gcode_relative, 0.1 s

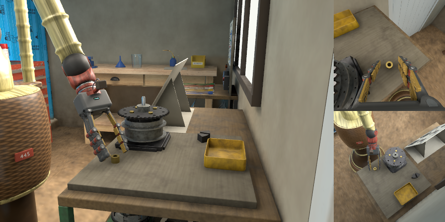R 496 86 56, 60 -13 -79, -22 -98 0, 58. Base. Camera 1004 -463 353, -50 83 -25, 85 52 0

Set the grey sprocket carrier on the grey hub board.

G91 G1 X-0.4 Y0.8 Z14.1 A0.3 B0.3 C0.6 S58.4
